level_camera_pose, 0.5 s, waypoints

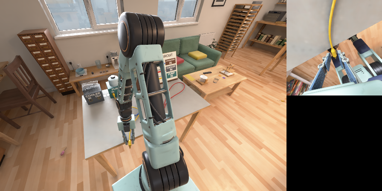R -87 672 290, 5 96 -28, 99 0 16, 29. Base. Camera 704, 0 69 73, 100 0 0
R478668323505596472599500516029 B500500500

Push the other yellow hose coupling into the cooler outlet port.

R478671323504596473599500516029
